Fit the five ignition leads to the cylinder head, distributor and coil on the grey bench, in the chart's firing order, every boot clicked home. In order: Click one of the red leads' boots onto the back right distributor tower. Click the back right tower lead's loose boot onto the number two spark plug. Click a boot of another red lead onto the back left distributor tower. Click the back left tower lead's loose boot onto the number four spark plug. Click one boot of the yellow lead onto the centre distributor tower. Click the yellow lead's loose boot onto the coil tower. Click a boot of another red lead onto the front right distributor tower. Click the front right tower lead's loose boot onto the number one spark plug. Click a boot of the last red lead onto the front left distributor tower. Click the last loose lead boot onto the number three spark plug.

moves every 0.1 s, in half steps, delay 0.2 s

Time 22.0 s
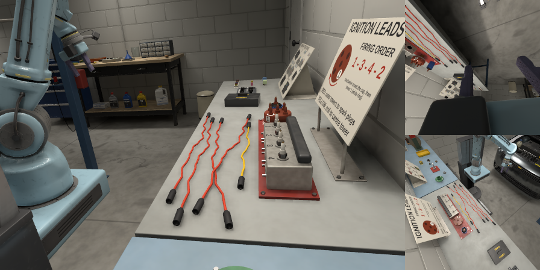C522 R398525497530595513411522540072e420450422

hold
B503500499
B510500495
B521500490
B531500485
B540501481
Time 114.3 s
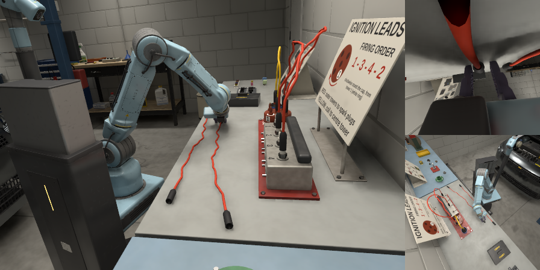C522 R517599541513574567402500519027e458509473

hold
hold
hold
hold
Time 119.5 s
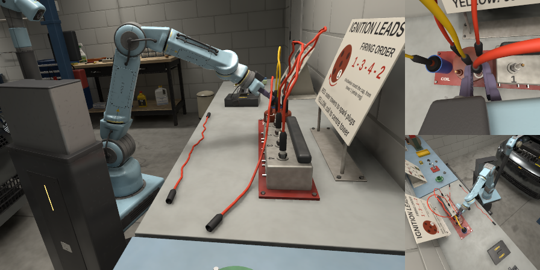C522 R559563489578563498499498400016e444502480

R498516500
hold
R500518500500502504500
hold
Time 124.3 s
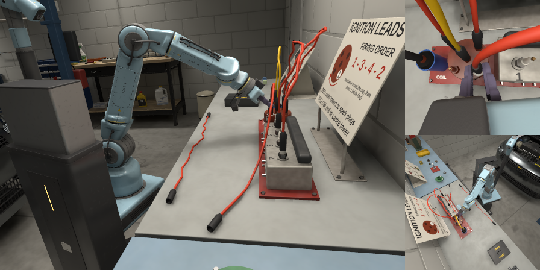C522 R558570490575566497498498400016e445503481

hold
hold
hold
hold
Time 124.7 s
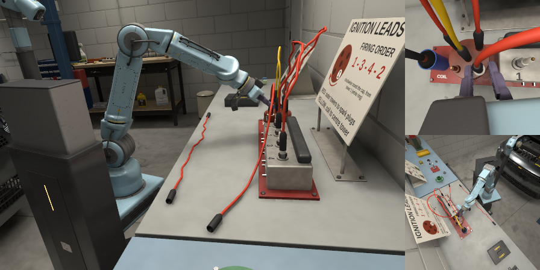C522 R557569490575566498499498400027e445503480

R478484500498500500503
R454468498498500504500
R441468487493494511500
R442482475488490519500
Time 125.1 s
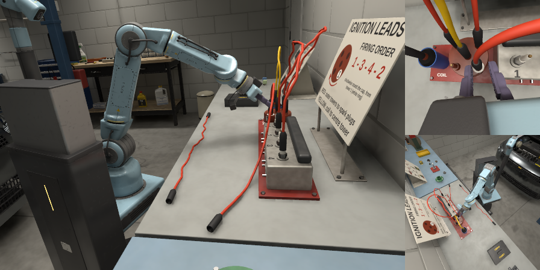C522 R551565490574568497500496400030e439501480

R441490465486486525500e459490481
R441496455486484529500
R449504440486484531500
R455508432484484529500
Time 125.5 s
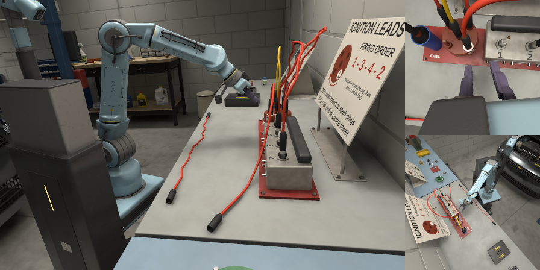C522 R540563483562578497510488401030e430498477

R464512427484484529500
R466514423484484529500
R466516421484484531500
R466516421484484531500
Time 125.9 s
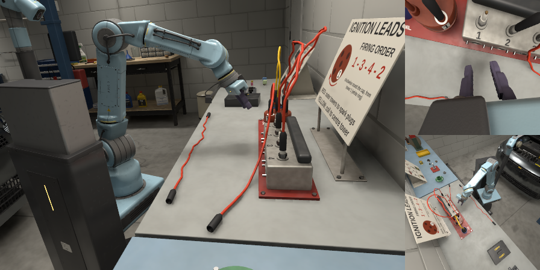C522 R530566465542591492527480406030e429498474

R466516421484484529500
R466514419484484529500
R468514421484484529500
R468516421484486529500e519510467
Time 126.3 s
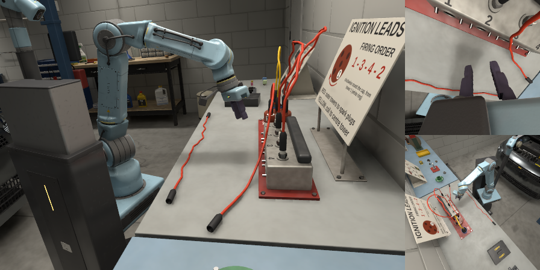C522 R523568450524596486541477412030e432500470

R468516421484486529500
R470516419482484529500
R472516422482484529500
R472516422484484529500
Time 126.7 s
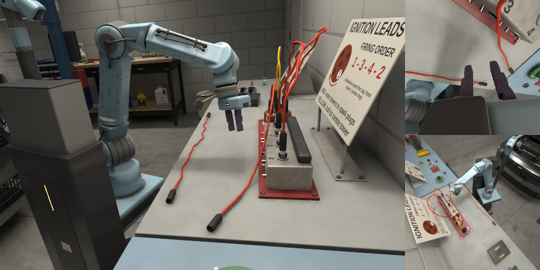C522 R516572432505597476556477420030e436502463

R472518420484486529500
R472518420484486529500
R474518420484484529500
R474516422484484529500e522518470
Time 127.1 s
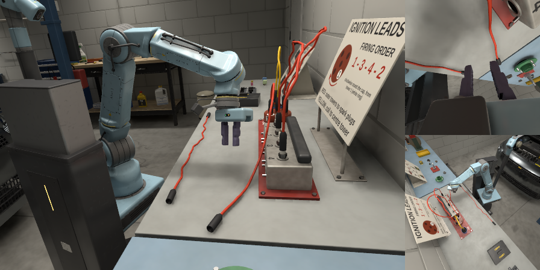C522 R509576414487592464569482430030e442505458

R474516422482484529500
R474518420484484529500
R474516420484484529500
R474516418484484529500
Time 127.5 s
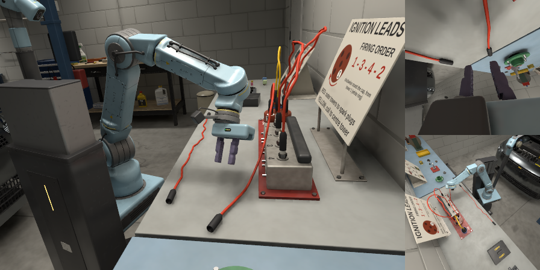C522 R503580397473583450580491441030e446509452

R479518432486488523500
R488524453491494513500
R494522473496496506500e508512481
R497514488
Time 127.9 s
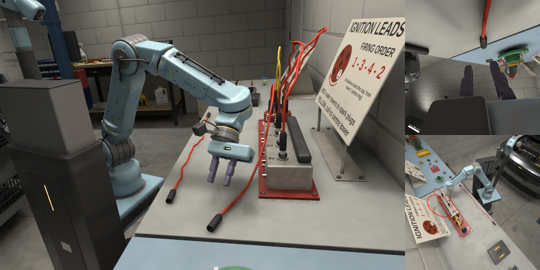C522 R499585382464572440586500449030e451513447

R498504496
hold
R500500500
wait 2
R501528482
R503554464498498500500
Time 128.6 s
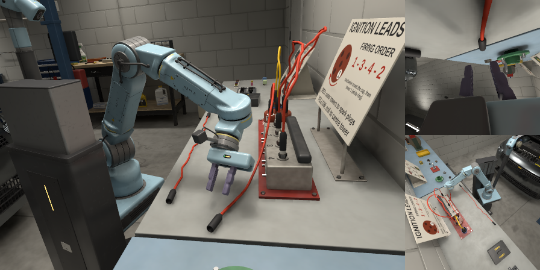C522 R498586381465571440586500449030e451513445

R501556462
R496538474
R492528479
R489522481
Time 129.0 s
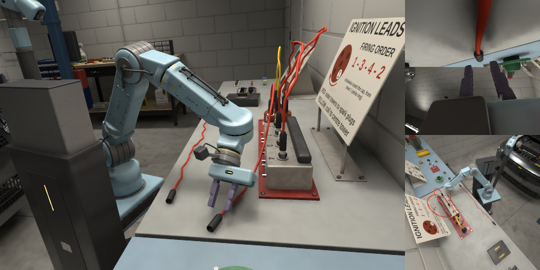C522 R498596373465571439587500450030e455518439

R493512489
R498504498
R500500500
R500500500500500500471
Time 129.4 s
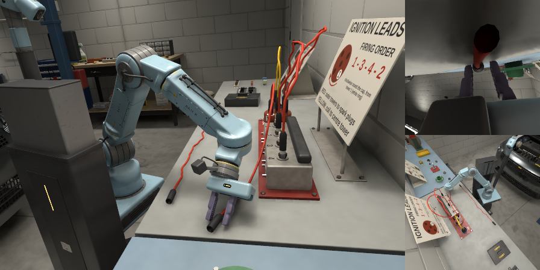C522 R497599371465571439587500450030e455519438

hold
hold
hold
hold
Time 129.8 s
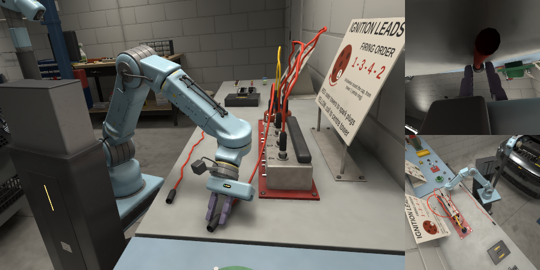C522 R497599371465571439587500450016e455519438

hold
hold
hold
R503476508504502494500
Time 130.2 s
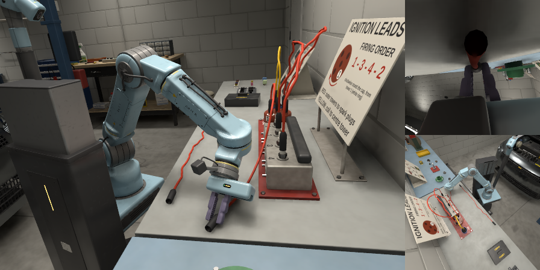C522 R497599371465571439587500450015e455519438

R509452519507506489500e475480510
R514440531510512481500
R519444542514516475500
R522448552516518473500
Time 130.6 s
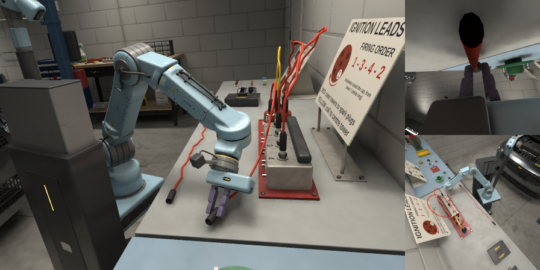C522 R499591375469576444584495446015e451516440

R526456558516518471500
R527464564514518471500
R527468568514518471500
R529470568516518473500e477484518
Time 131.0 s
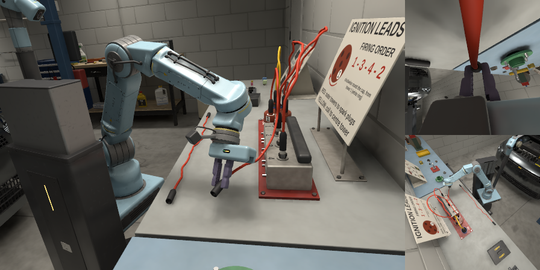C522 R503582385478587455575485436015e445511446

R531468569516518473500
R531470569516516471500
R533470571514516471500
R531472569514518471500
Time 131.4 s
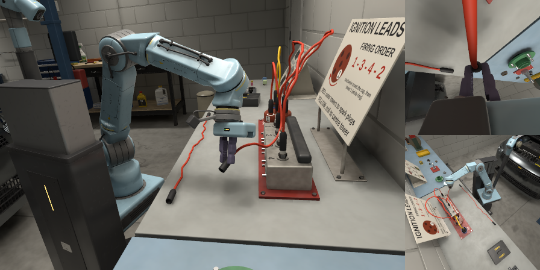C522 R511574402494595469560478423015e441507451

R533474569516518471500
R533474569516516471500
R535476569516516473500
R537478569514518473500
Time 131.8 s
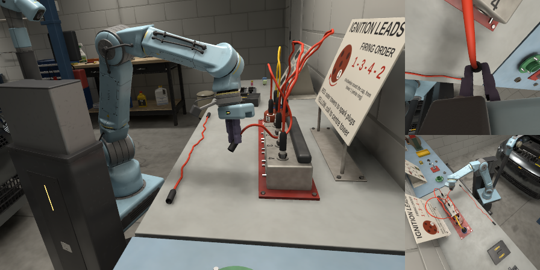C522 R518568418512597479544476414015e437504457

R537480569514518471500e482490521
R537482569514516471500
R537484567516516471500
R539484569516516471500
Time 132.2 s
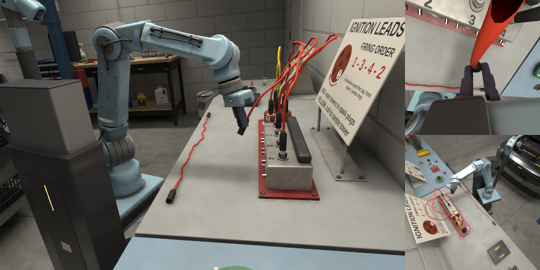C522 R525564431528595486529478407015e433501462

R539486567514518473500
R539486569514518473500
R541488569514518471500
R541486569514518471500
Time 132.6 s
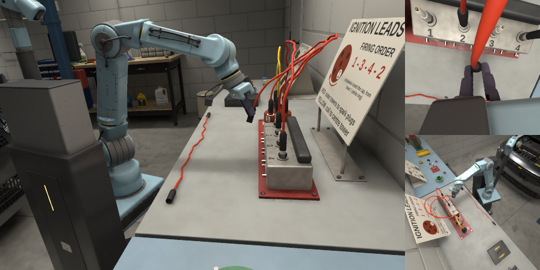C522 R534561446546588491512484402015e431500468

R539486567514516471500
R539488565514516471500
R541490559514516473500
R539500537509510485500
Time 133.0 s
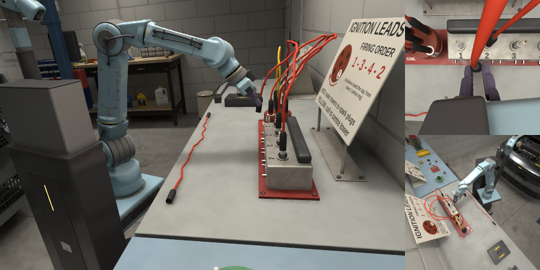C522 R544557463566575493495496400015e431499472

R533510513
R522510500
R508504501500500498500
R502500500
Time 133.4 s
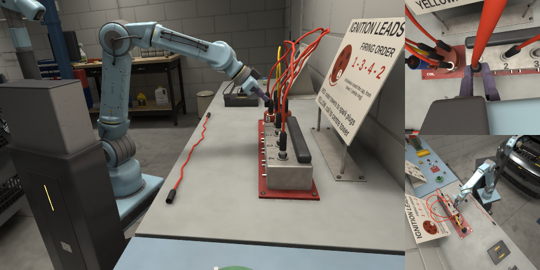C522 R551558468570571493490500400015e436500473

hold
hold
hold
R504502498
R522510496498500502500
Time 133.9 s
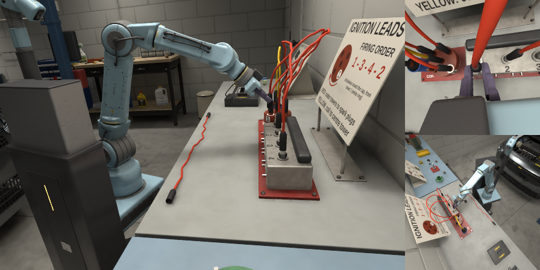C522 R552558468571570493490500400015e436501473

R539518493498500504500
R528524496e535512485
R508520499e515506491
R500520500e506504496
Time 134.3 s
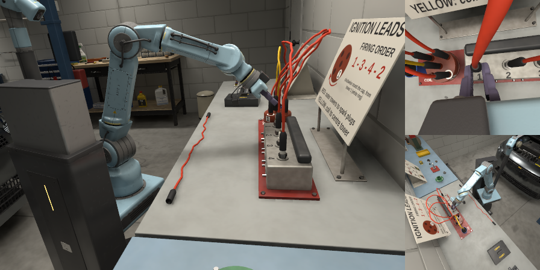C522 R557562467569572493491499400015e443503470

R500522500
R500516500
hold
hold
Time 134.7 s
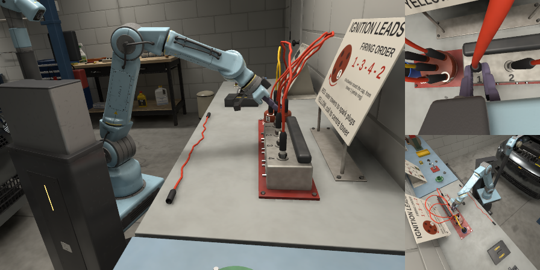C522 R557566467570571493490499400015e444503470

R498500500
hold
R498506500
R498520500500502502500
R498534500
R500538498
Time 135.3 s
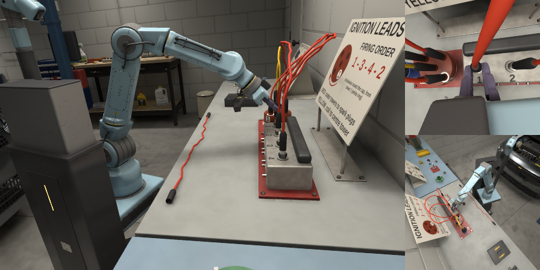C522 R557568467570571492490499401015e444503470

R500536498
R500536498
hold
hold
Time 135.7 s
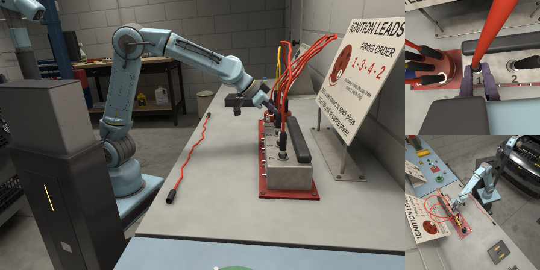C522 R557569467572569492490498400015e445503471

R500514498
R500500498
R500498498
hold
R498498500500500502500
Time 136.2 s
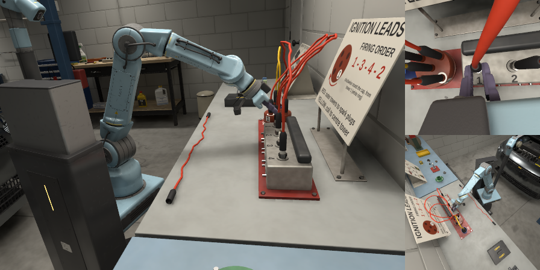C522 R557569467570571492490499401015e445504470

hold
hold
R498498500500500502511
hold
hold
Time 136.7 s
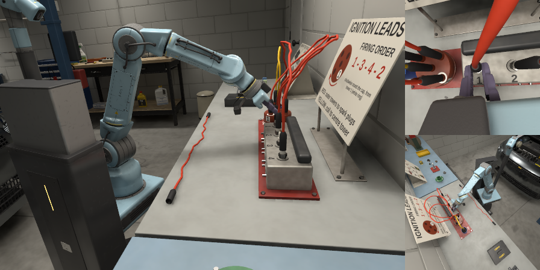C522 R557569467570571492490499400016e445504470

hold
hold
hold
R478480504502502500503
R455462513504504502500
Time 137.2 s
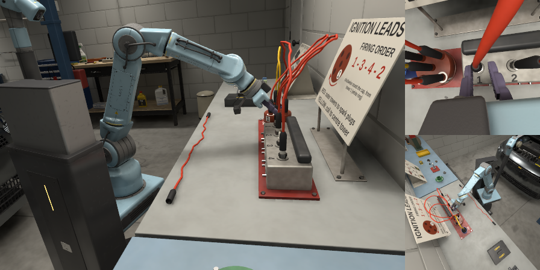C522 R557569467569572492490499400026e445504470

R444464524511512509500
R447482532519520518500
R449488536523522520500
R451492540525522520500
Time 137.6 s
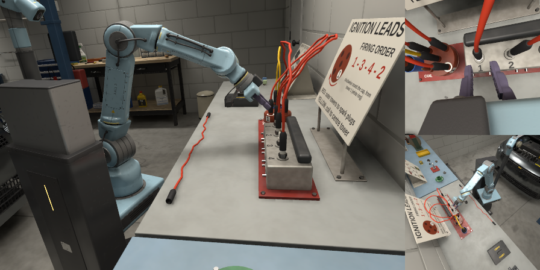C522 R547562471564577493481507402029e435500474

R456500545525524520500
R460506551525524520500
R466510555525524520500
R470514556525522520500
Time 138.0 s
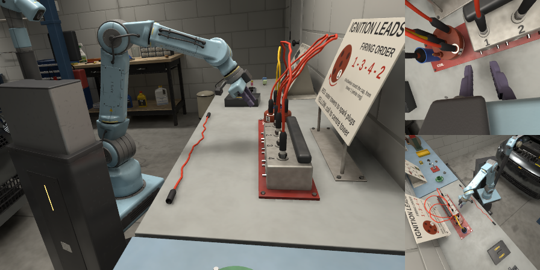C522 R537562481551586498462520410029e431499478

R469514558525522518500
R469514558523522518500
R469512560523522520500
R471514558525524520500
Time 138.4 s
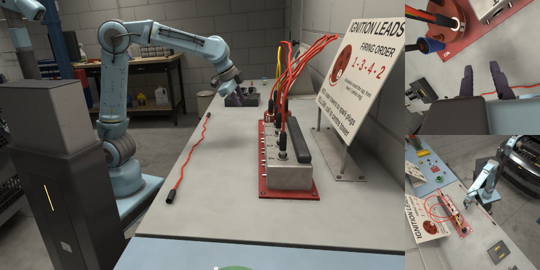C522 R531564492541591505446529421029e431499480

R471514558525524520500
R471514560525522520500
R473516560525522518500e508502497
R473516560525522518500
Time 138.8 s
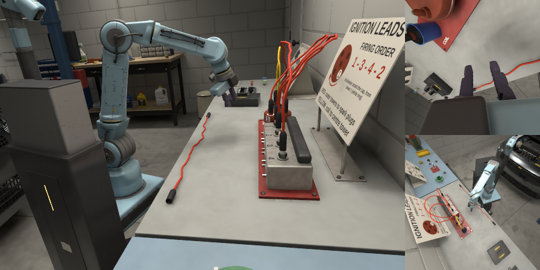C522 R524567506529594516429533438029e432499481

R473516558523522520500
R473516560523522520500
R475518560525524518500
R475518558525524518500
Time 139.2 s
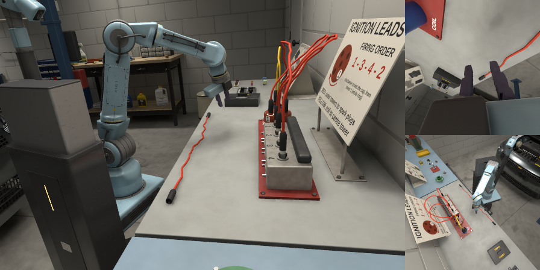C522 R518571521518593531413530460029e434499481

R475518560525522520500
R477518558525522518500
R477518560525524518500
R477518558523524518500
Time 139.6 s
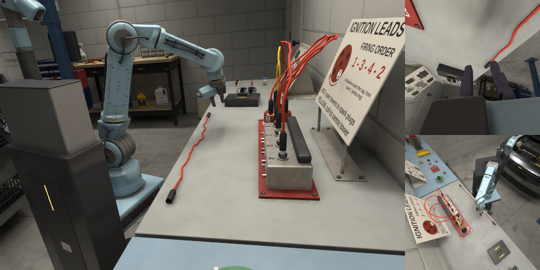C522 R513575534513588545404523482029e436500482

R479518559523522518500
R477518558525522518500
R479518559525522520500
R480518557523522518500e524506496
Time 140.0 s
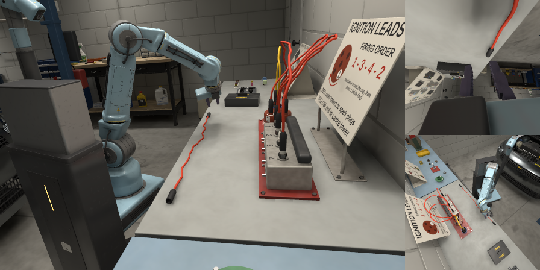C522 R508579547510580558401511502029e438501483

R484524545515516511500e524508496
R490526531509508507500
R494518520
R497508508
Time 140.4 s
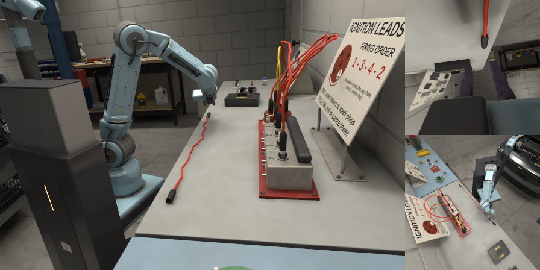C522 R505584557510574567401500515029e444502483

hold
hold
hold
R491528513
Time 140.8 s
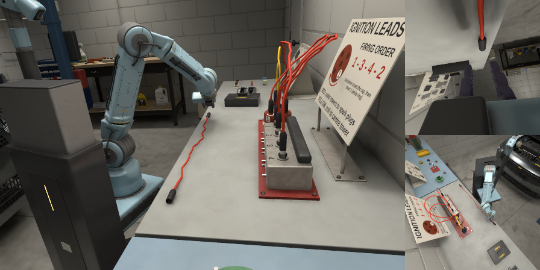C522 R504585558510573567401500515029e445503483

R482556527500502500500
R486556529
R494540526
R500530522
